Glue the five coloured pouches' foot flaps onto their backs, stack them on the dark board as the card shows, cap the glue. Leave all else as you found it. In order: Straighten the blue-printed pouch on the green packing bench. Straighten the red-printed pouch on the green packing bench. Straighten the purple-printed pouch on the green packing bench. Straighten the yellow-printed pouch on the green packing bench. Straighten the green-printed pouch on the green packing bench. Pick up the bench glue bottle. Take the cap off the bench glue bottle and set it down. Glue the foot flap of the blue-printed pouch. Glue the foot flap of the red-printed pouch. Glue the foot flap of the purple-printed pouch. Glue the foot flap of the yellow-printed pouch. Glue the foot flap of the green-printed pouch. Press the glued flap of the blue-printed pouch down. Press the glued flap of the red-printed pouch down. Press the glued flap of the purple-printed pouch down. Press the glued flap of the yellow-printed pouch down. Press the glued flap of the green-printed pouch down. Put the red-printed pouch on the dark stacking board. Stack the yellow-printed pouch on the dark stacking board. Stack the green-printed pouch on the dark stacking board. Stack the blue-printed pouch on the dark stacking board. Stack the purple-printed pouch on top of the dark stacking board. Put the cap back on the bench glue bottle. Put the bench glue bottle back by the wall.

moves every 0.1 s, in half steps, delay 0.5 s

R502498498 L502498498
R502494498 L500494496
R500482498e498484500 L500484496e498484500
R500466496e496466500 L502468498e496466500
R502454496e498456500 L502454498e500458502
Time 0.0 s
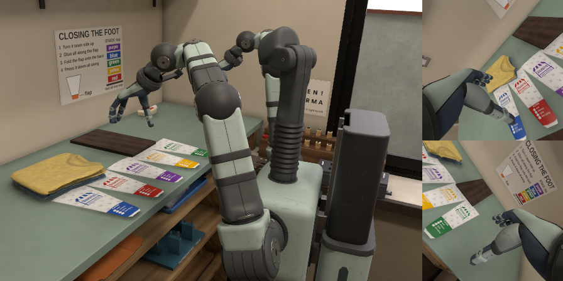C520 R506578587499600500404499530080t513490603i518589604m503590605r489590602e548544526 L453580495501600499595499470081t513510603i518411604m503411605r489410602e508548432

R502446496e505458507 L502446496e505458509
R502446498e505458507 L502448498e505460509
R502452498e502458504 L502452498e501460506
R500458498e498460502 L500458496e498460500
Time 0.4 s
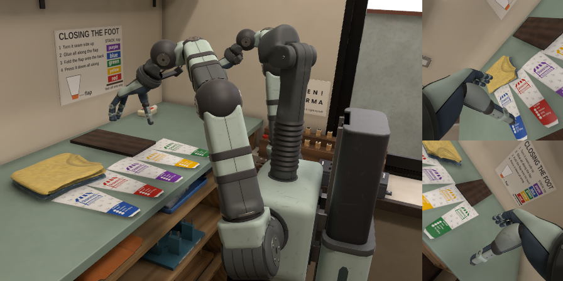C520 R505575587499600500405500530080t513490603i518589604m503590605r489590602e549543526 L453577495501600499595499470081t513510603i518411604m503411605r489410602e508547432

R500458496e498460500 L500460496e498460500
R500458496e498460500 L500460498e498460500
R502458498e498458500 L502458498e498460502
R502462498e496458500 L502462498e496458498
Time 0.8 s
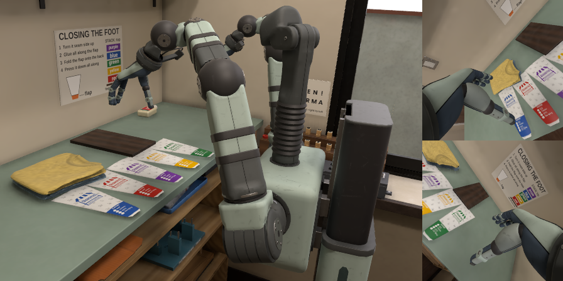C520 R506564587499600500405500530080t513490603i518589604m503590605r489590602e550533526 L454566495501600499595499470081t513510603i518411604m503411605r489410602e509537433

R502470498e490460495 L502472496e493460491
R500484496e492478497 L500486496e493478493
L500496496
hold
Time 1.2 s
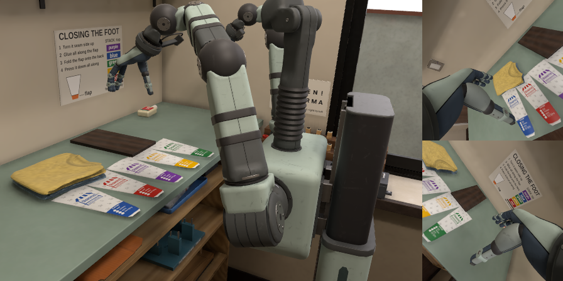C520 R505555587499600500404500530080t513490603i518589604m503590605r489590602e550524526 L453557495501600499595499470081t513510603i518411604m503411605r489410602e509528433

hold
hold
R468508477e486500477 L480524478500516500500t500499500i500501500m500501500r500502500
R432520455r500499500e472498455 L459550462500532500500t500496501i500504501m500505500r500505500
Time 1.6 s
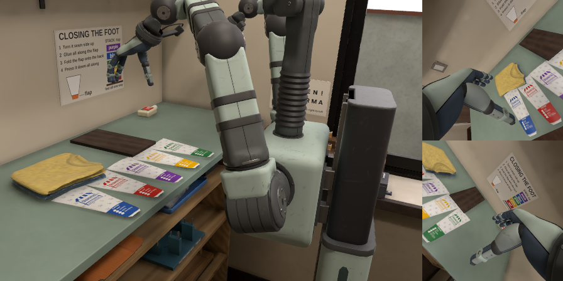C520 R505550587499600500405499530080t513490603i518589604m503590605r489590602e548517525 L453553495501600499595499470081t513510603i518411604m503411605r489410602e508521431

R411524444t500501500i500499500m500499500e460502452 L446562451502538500500i500505501r500505500
R415524446r500499500 L448562453502538500500t500494501i500506501m500505500r500505500
R422524453t500506502i500496501m500497500 L456560460502540502500t500493500i500506500m500505500r500505500
R424526455t500501500i500499500m500498500r500499500 L457558462502540502500i500505500m500505500r500505500
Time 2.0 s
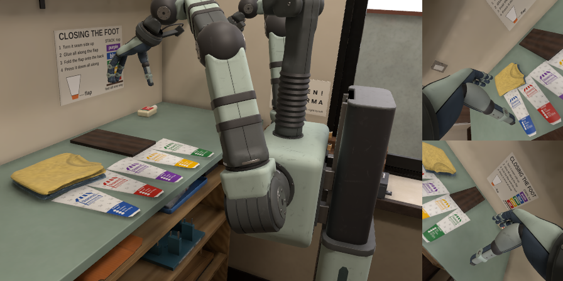C520 R505551587499600500405499530080t513490603i518589604m503590605r489590602e548517526 L453553495500600499595499468081t513510603i518411604m503411605r489410602e508521432

R422524453m500499500 L456558458502538500500t500495500i500504500m500505500r500505500
R420524450t500499500i500501500r500499500 L452560455500538500500t500494500i500505500m500505500r500505500
R418524448t500499500 L452562455500538500500t500494500m500505500r500505500
R418524450i500499500m500499500r500499500 L454562458500538500500t500495500i500504500m500505500r500505500
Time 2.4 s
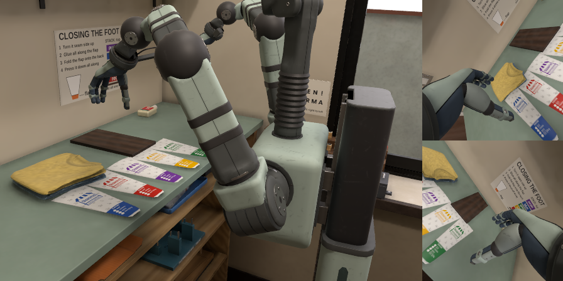C520 R486556576500600500404500530080t513491603i518588604m503589605r489589602e541517516 L442567485500600499582499443075t513505605i518418606m503416605r490416602e493523412

R420524452t500501500 L454560458502538500500t500495500i500505500m500505500r500505500
R422524453i500499500r500499500 L454558460502538502500t500495500m500505500r500505500
R422524453m500499500e469520491 L454560460500538502500t500495500i500505500m500505500r500505500
R422524453t500501500m500499500r500499500e478514500 L454560458500538500500t500495500i500505500m500505500r500505500
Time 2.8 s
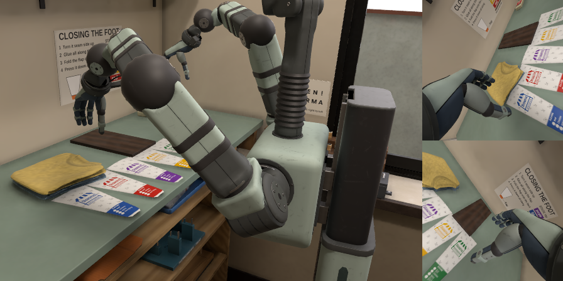C520 R469562566500600500405500530080t512492604i518587605m503587605r490588602e532520509 L432580477500600500562500421062t513497604i518424605m503423605r490423602e482532398

R420524452e476516504 L454560458500538500500t500495500i500505500m500505500r500505500
R426524457e473516508 L454560460500538502500t500495500i500505500m500506500r500505500
R456514474e483510506 L455560462500538502500i500505500m500505500r500505500
R489504491e494504503 L459556462500536500500t500496500i500505500m500505500r500505500
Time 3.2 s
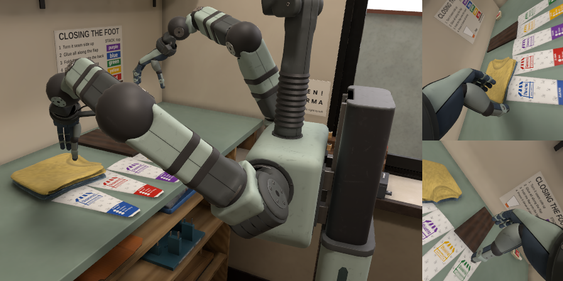C520 R451568555500600500405500530080t513493604i518586605m503586605r490587602e523525505 L421594468500600501537501407050t513491604i518429605m504429605r490429602e475541390

Re498502502 L476532476500522500500t500496500i500505500m500505500r500505500
L495510493500508502500t500496500
Li500503500m500501500
R504498502 L504498500t501487497i500508498m500504499
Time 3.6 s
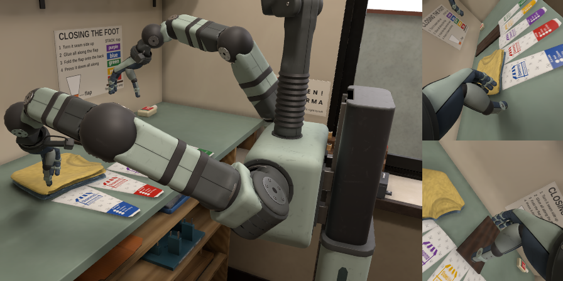C520 R434573545500600500404500530079t513494604i518586605m503586605r490586602e518528505 L411607458500600501509501400038t513486604i518435605m504435605r490435602e468549390

Lt500499500i501500500m500501500
Li500498500
hold
R504498502 L504496502m500499500
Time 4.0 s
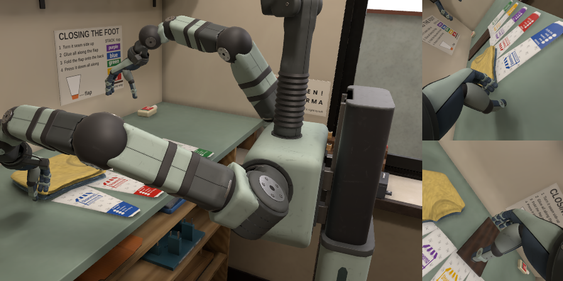C520 R434573545500600500405500530079t513494604i518586605m503586605r490586602e518528505 L406613454500600502494502400028t513482604i517441605m504441605r490440602e464554394

hold
hold
hold
hold
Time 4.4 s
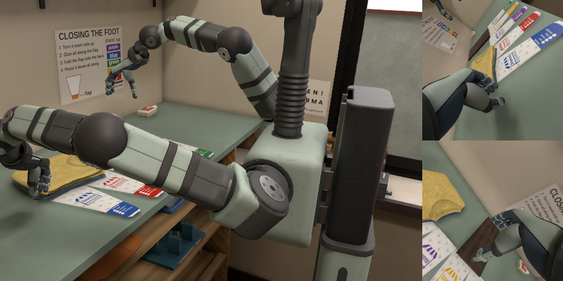C520 R434573545500600500404500530079t513494604i518586605m503586605r490586602e518528505 L406613454500600502495502400024t513479604i518442605m504442605r490441602e464554394

Re505496509
Re513490513
Re516490518
Re514492517
R504500500
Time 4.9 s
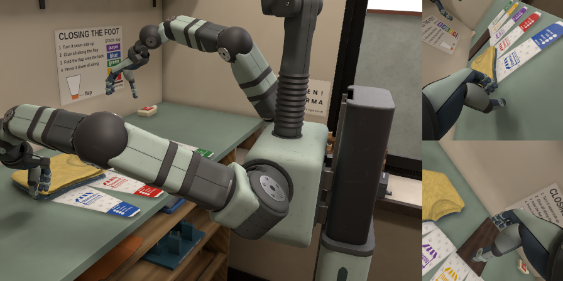C520 R434573545500600500404500530079t513494604i518586605m503586605r490586602e518528505 L406613455500600502495502400026t513480604i517441605m504441605r490441602e464554394

hold
hold
hold
B496499498
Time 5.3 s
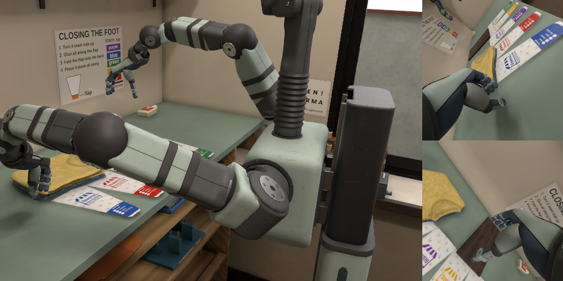C520 R434573545499600500404500530079t513494604i518586605m503586605r490586602e521526507 L406613455500600502495502400026t513480604i517441605m504441605r490441602e464554394

B486494492
B471489484
B458484477
L514490501 B451482473
B451482472
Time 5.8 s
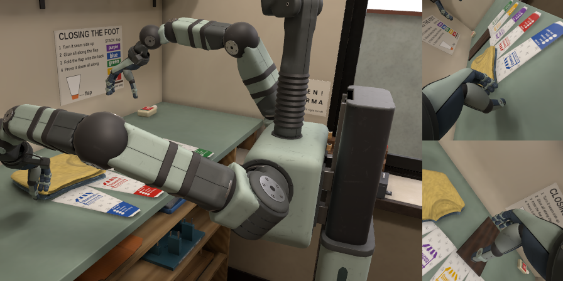C520 R434573545500600500404500530079t513494604i518586605m503586605r490586602e522525508 L406613455500600502495502400026t513480604i517441605m504441605r490441602e464554394

B456484475
B467488481
B482493490
hold
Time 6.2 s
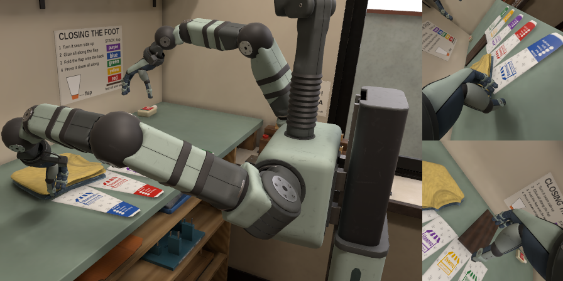C520 R449573551500600500406500534079t513494604i518586605m503586605r490586602e537525510 L418614462500600502491502400026t513480604i517441605m504441605r490441602e474554398

hold
hold
hold
hold
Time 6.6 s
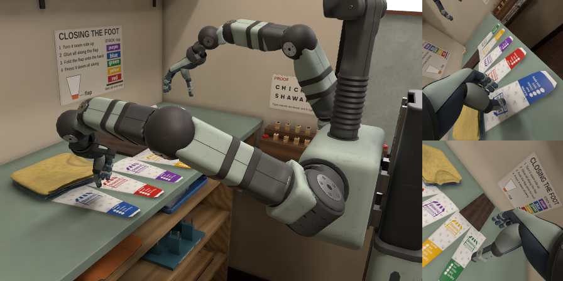C520 R478573560499600500409499541079t513494604i518586605m503586605r490586602e560526513 L440612473499600502483501401026t513480604i517441605m504441605r490441602e490554406

hold
hold
hold
R502498500 L502522498
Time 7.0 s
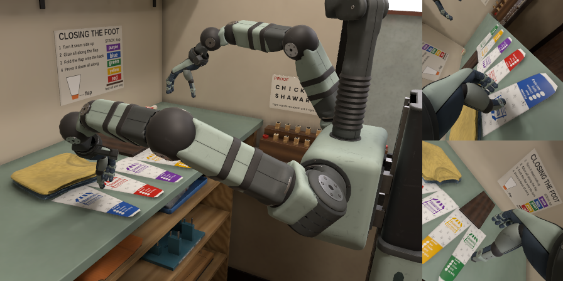C520 R478574561500600500409500541079t513494604i518586605m503586605r490586602e561526513 L440614474500600501483502401026t513480604i517441605m504441605r490441602e491555407

L505544494
L505556492
L503554494500502500500
L502538496
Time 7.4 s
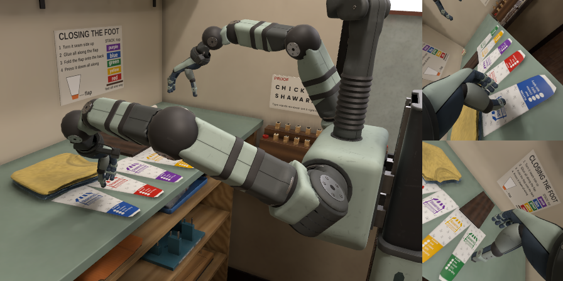C520 R479573560499600500409500541079t513494604i518586605m503586605r490586602e562525513 L441613474500600502483502401026t513480604i517441605m504441605r490441602e491554406

L502520498
L502510500
L502510500
L502510500
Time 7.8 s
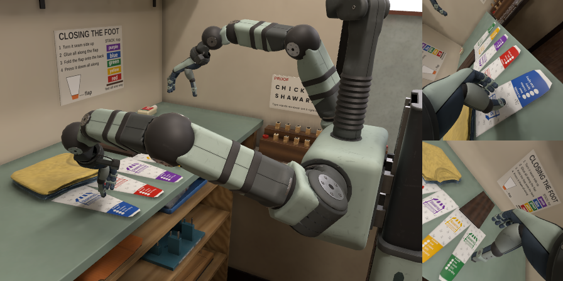C520 R479573560500600500409500541079t513494604i518586605m503586605r490586602e562525513 L441621473500600502483502402026t513480604i517441605m504441605r490441602e489557405

L502510500
hold
hold
L502506500
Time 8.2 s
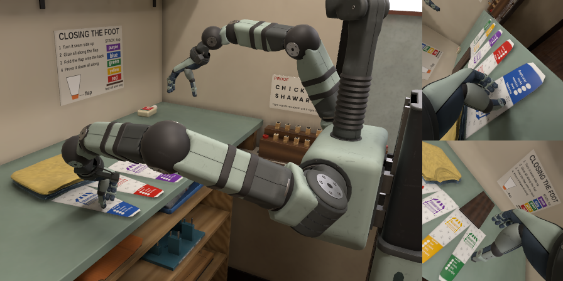C520 R479573560500600500409500541079t513494604i518586605m503586605r490586602e562525513 L441627472500600502482502402026t513480604i517441605m504441605r490441602e488560405

hold
R502500500 Lt499500500
L500506504500498500500
L501508506500496500500
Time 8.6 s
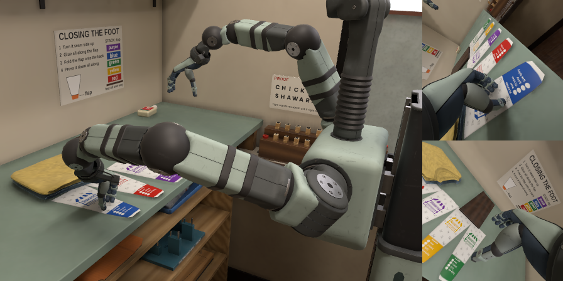C520 R479573560499600500409499541079t513494604i518586605m503586605r490586602e562525513 L441628472500600502482502402026t513480604i517441605m504441605r490441602e488561405

L514508497
L529508487
L540508482t502496500i500502500m500501500r500503500
L542508480t504491499i500505499m500503499r500506500
L542508478t504488498i500507499m500504499
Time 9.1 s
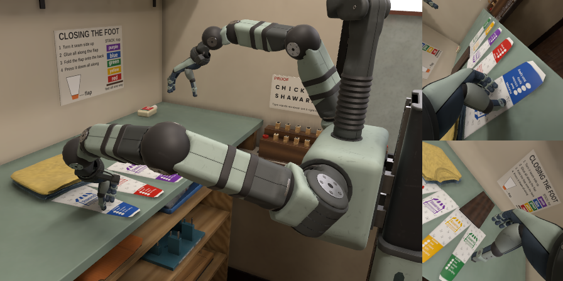C520 R479573560499600500409500541079t513494604i518586605m503586605r490586602e562525513 L440628473500600501483501401028t514481604i517441605m504441605r490441602e488561405

L542508478t504491499r500504500
L542508478t503496499i500504499r500503500
L538508479t502500500e509504469
L525508486t502501501i500503500m500500501r500502500e502510482
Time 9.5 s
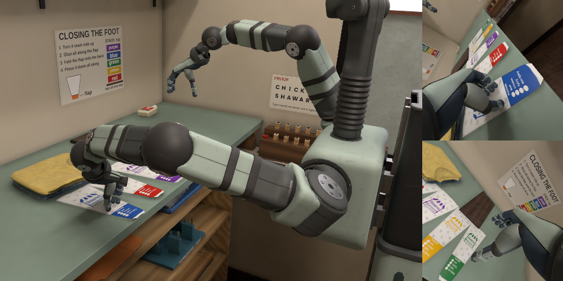C520 R479573561500600500409500541079t513494604i518586605m503586605r490586602e562525513 L446628471499600502484502401026t509480604i517441605m504442605r490442602e489559400

L513508493498502498500t502502501i500502500e498506496
hold
Lr500501500
L504508498
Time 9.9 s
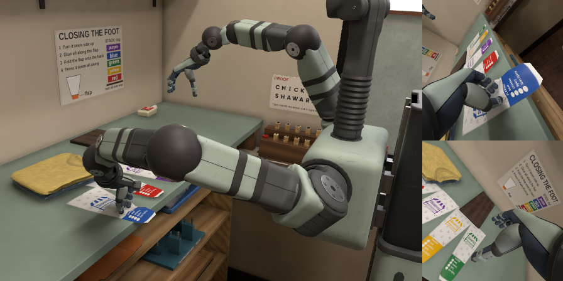C520 R479573560500600500409500541079t513494604i518586605m503586605r490586602e562525513 L454629466499600502484502401017t511474603i517443605m504445604r490448602e492558392

L502504500498502498500t502502501
L500500504498504498500
L495498506500506500500
L496492504502506500500
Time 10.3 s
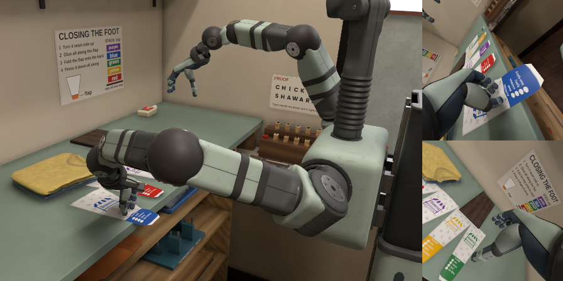C520 R479573561500600500409500541079t513494604i518586605m503586605r490586602e562525513 L456628466499600502483502401018t510474604i517443605m504445605r490449602e493558390

L505480490514504497500r500501500
L512470475529500495500
L519476466537498493500t500502500i500498500m500498500r500494500
L521488464537496493500t500504500i500496500m500496500r500491500
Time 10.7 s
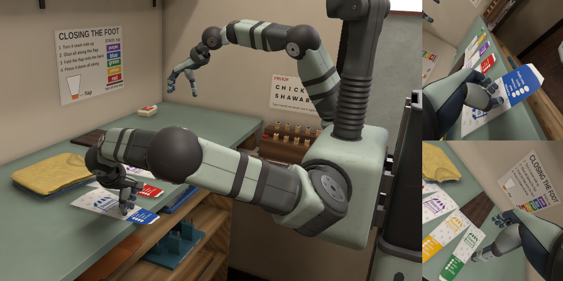C520 R479573560500600500409500541079t513494604i518586605m503586605r490586602e562525513 L455628466500600502481502402018t512476604i517445605m504445605r490450602e493558391

L521498466535494493500
L523500470535494493500r500495500
L523502472535494493500
L523502472535496493500
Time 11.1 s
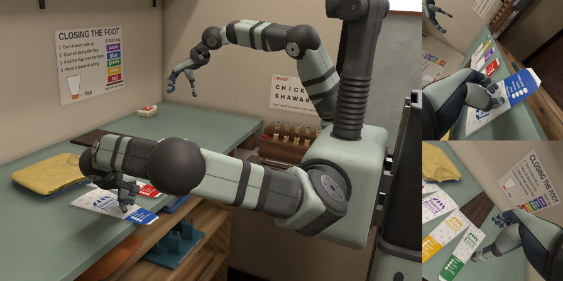C520 R479573561500600500409500541079t513494604i518586605m503586605r490586602e562525513 L456624463503599516480516403019t512476605i517445605m504445605r490450602e494560385

L520508476537496495500
L516512481537496495500i500501500
L511516487535498495500
L509518491535500495500t500499500i500500501m500501500r500501500
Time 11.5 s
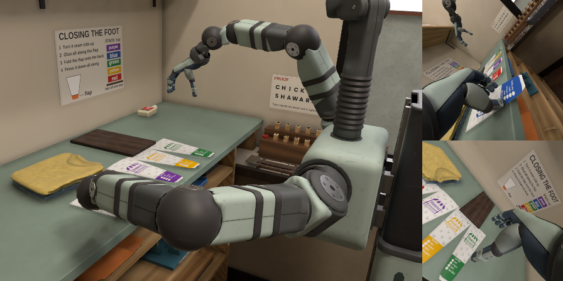C520 R479573560500600500409500541079t513494604i518586605m503586605r490586602e562525513 L461623457506591542485542411026t512480605i517441605m504441605r490441602e500571369

L507520493537500495500i500500501
L506522497537500495500
L511522507533500495500
L517520516528500497500
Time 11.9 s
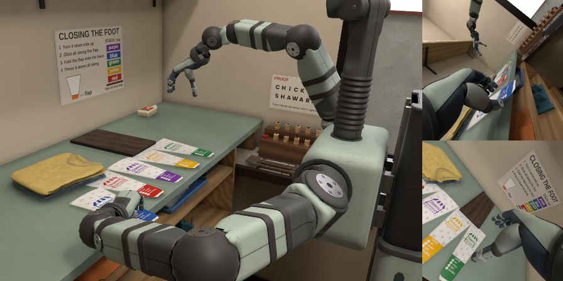C520 R479573560500600500409500541079t513494604i518586605m503586605r490586602e562525513 L464625453508576565490565425027t512480605i517441605m504441605r490441602e507583359

L520510526518500500500
L519502532
L514496521
hold
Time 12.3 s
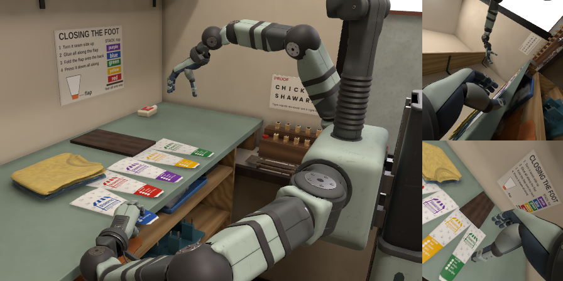C520 R479573560500600500409500541079t513494604i518586605m503586605r490586602e562525513 L465629452511556582493583444025t512479605i517441606m504442605r490441602e505590361

L502498500
Lt500498500i500504499m500501500r500502500
L502498502t500495500i500507499m500505500r500505500
Lt500495500r500505500
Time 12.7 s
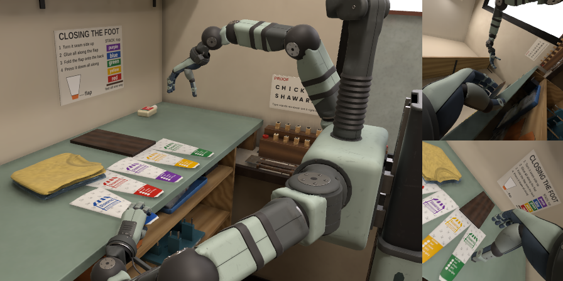C520 R479573560500600500409500541079t513494604i518586605m503586605r490586602e562525513 L469631458511547588494588454025t512479605i517441606m504442605r490442602e501596365

Lt500495500i500504500m500505500r500505500
Lt500496500i500504500m500505500r500505500
Lt500496500m500505500r500505500
Lt500495500i500504500m500505500r500504500
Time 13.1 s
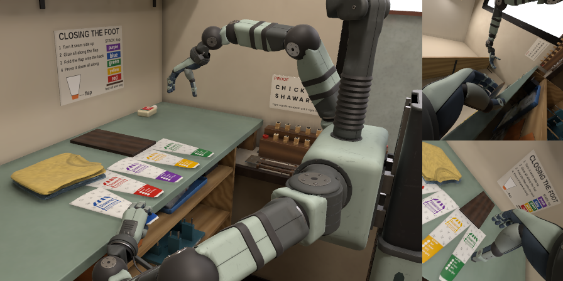C520 R479573560500600500409500541079t513494604i518586605m503586605r490586602e562525513 L469631458511547588494588454023t513478605i517444605m504443605r490443602e501595365

Lt500497499i500501500m500501500r500505500
Lt500494498i500503499m500501499r500505500
Lt500495498i500503499m500501499r500505500
hold
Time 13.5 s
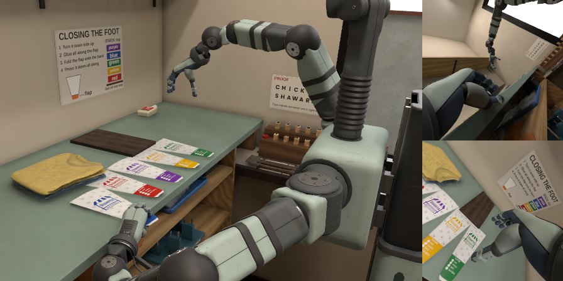C520 R479573560500600500409500541079t513494604i518586605m503586605r490586602e562525513 L469631458511547588494588453011t513473605i517450605m504449605r490449602e501595365

hold
hold
L502458502489500511500
L504420504478498520500
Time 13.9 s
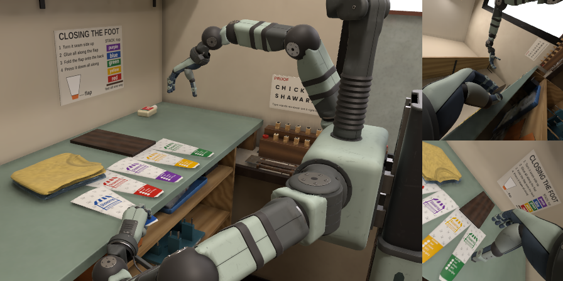C520 R479573560500600500409500541079t513494604i518586605m503586605r490586602e562525513 L469631458511547588494588453002t513467603i517453605m504452605r490454603e501595365

L508420503474498526500
L508444503472498523500
L504462502472498521500
L504472504470498521500
L506476505470498521500
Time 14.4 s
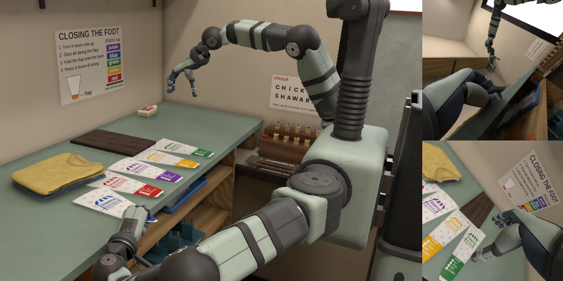C520 R479573560500600500409500541079t513494604i518586605m503586605r490586602e562525513 L468628458510550586491587451000t512466603i517454604m504453604r490456603e502593364

L506478505470498521500e500482502
L506482505470498521500
L506486505468498521500
L506486505468498521500
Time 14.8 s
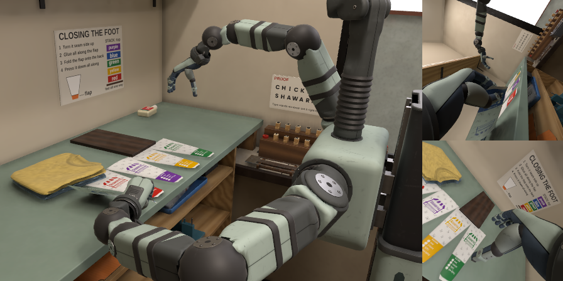C520 R479573560500600500409500541079t513494604i518586605m503586605r490586602e562525513 L469615458498567575478572435000t512466603i517454604m504453604r490457602e510584357

L506486505470498519500
L508488505470498519500
L505490507468496519500
L505492507468496519500
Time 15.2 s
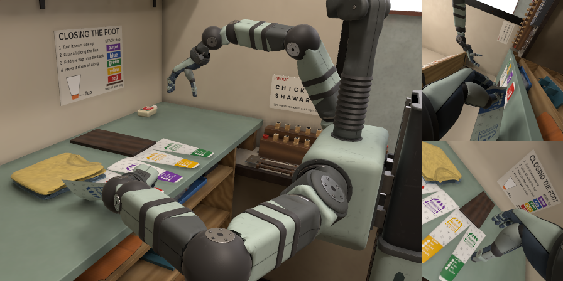C520 R479573560500600500409500541079t513494604i518586605m503586605r490586602e562525513 L469611459485580558469552420000t512466603i517454604m504453604r490457602e510580357

L505494507468498519500
L505496507468498519500
L505498507468498519500
L506500505468496517500
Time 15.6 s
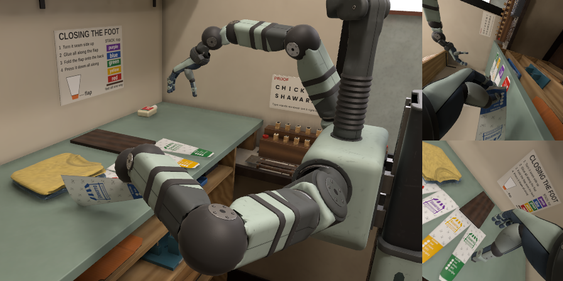C520 R479573560500600500409500541079t513494604i518586605m503586605r490586602e562525513 L469609459471588538464527411000t512466603i517454604m504453604r490457602e509572360

L506502505468496517500
L505506507468498517500e491454557
L505508507468498517500
L505508507466496515500
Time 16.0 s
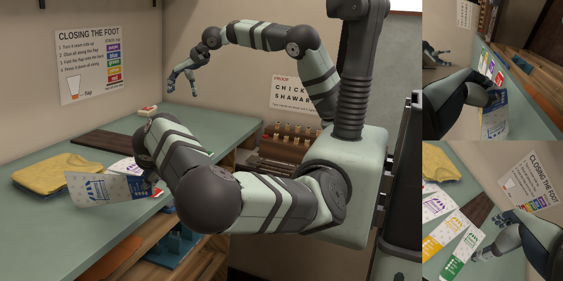C520 R479573560500600500409500541079t513494604i518586605m503586605r490586602e562525513 L469609459458589516464500407000t512466603i517454604m504453604r490457602e506561367

L505508507466496515500
L505512507468498515500
L506516505468498515500
L504518504466496515500
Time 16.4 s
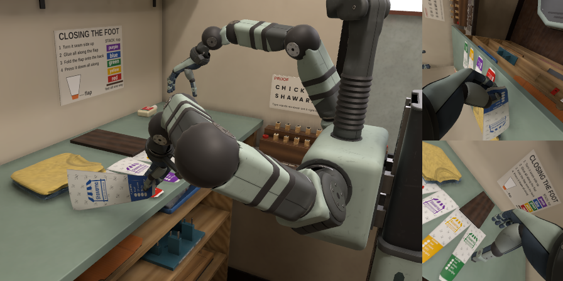C520 R479573560500600500409500541079t513494604i518586605m503586605r490586602e562525513 L469609459446584494468473409000t512466603i517454604m504453604r490457602e505550377

L504520504466496515500
L506528505466498515500
L504540504467498513500e493502600
L504562504465498511500e484524609
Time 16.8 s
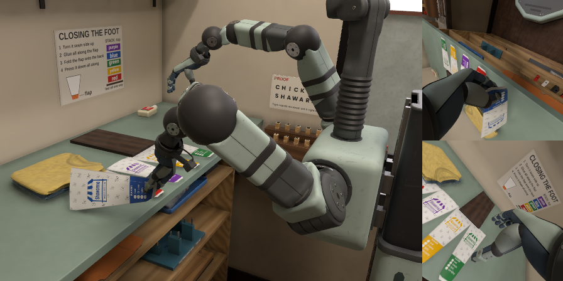C520 R479573560500600500409500541079t513494604i518586605m503586605r490586602e562526513 L470611460437573473474448419000t512466603i517454604m504453604r490457602e505540393

L502578502467498509500
L502556502480498504500t501500500i501500500r500498500
L502522500494500501500t500504502i500497501m500498501r500494500
L502504498t500508502i500493501m500494501r500491500
